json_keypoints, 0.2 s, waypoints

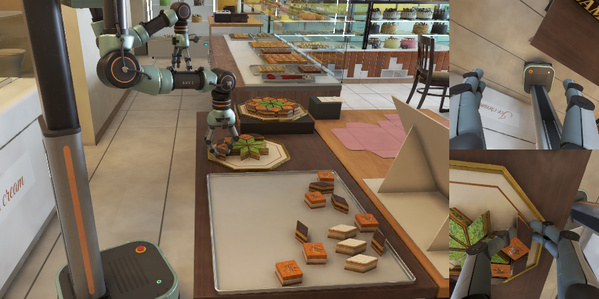R 337 -303 36, 0 0 -100, -95 30 0, 23, tips 0 -21 145, 12 18 146, -12 20 147. L 436 219 202, 0 0 -100, 0 -100 0, 126, tips 0 75 145, 12 -74 147, -12 -74 147. Base. Camera -223 -1297 546, 46 79 -41, 87 -50 1
{"right": {"points": [337.0, -302.9, 155.5, 357.4, -309.2, 35.5, 316.8, -296.3, 35.5], "thumb": [0.0, -20.7, 145.4], "index": [11.5, 17.5, 146.3], "middle": [-11.5, 20.4, 146.7]}, "left": {"points": [436.5, 219.0, 322.2, 436.3, 146.0, 202.2, 436.3, 292.1, 202.2], "thumb": [0.0, 75.1, 145.4], "index": [11.5, -74.1, 146.5], "middle": [-11.5, -74.1, 146.5]}, "base": [0.0, 0.0, 0.000]}

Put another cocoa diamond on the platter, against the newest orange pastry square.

{"right": {"points": [343.6, -301.0, 153.5, 355.8, -304.7, 33.5, 331.5, -297.0, 33.5], "thumb": [0.0, -16.7, 144.4], "index": [11.5, 15.5, 145.3], "middle": [-11.5, 15.4, 145.7]}, "left": {"points": [436.5, 218.4, 322.3, 436.3, 145.3, 202.3, 436.3, 291.4, 202.3]}, "base": [0.0, 0.3, -0.001]}
